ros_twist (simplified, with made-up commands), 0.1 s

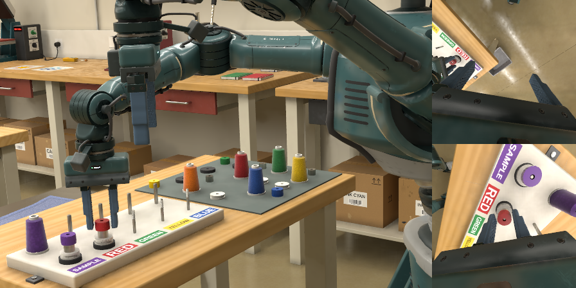R 562 -88 68, 0 0 -100, 100 8 0, 32. L 448 130 280, 0 0 -100, 0 100 0, 110. Base. Camera 339 1143 479, 1 -98 -22, -100 0 -5

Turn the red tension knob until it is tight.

right_twist: {linear: {x: 0.000, y: 0.000, z: 0.000}, angular: {x: 0.00, y: 0.00, z: 1.08}}
right_gripper: {position: 0.032}
left_twist: {linear: {x: 0.000, y: 0.000, z: 0.000}, angular: {x: 0.00, y: 0.00, z: 0.00}}
left_gripper: {position: 0.110}
cmd_vel: {linear: {x: 0.000, y: 0.000}, angular: {z: 0.00}}
